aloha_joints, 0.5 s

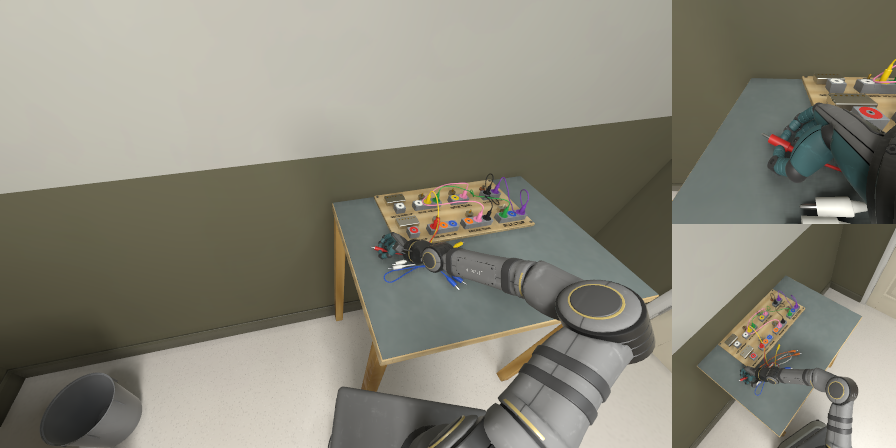R joints 49 65 58 104 124 -1 -136, 566 120 -2, 1 68 -73, 100 -1 0, 2, tips 15 27 90, 16 47 91, 5 37 59. Torso joints 540. Base. Camera 20 170 655, 69 10 -71, 15 -99 0
[0.860, 1.143, 1.012, 1.818, 2.156, -0.018, -2.381, 0.03, 0.015, 0.027, 0.090, 0.016, 0.047, 0.091, 0.005, 0.037, 0.059, 0.540, 0.000, 0.000, 0.000]

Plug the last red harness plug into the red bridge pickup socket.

[0.889, 1.112, 1.056, 1.839, 2.159, -0.050, -2.364, 0.00, 0.015, 0.031, 0.089, 0.017, 0.044, 0.090, 0.005, 0.037, 0.054, 0.540, 0.000, 0.000, 0.000]
